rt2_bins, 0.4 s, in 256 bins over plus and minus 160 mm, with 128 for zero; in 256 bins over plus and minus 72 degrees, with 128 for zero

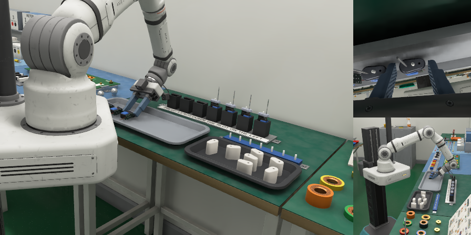R 268 386 823, -61 -48 -63, 54 -83 10, 46. Base. Camera 97 -739 1212, 27 90 -33, 96 -26 7

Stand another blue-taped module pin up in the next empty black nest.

0 128 128 128 128 128 128 183 128 128 128
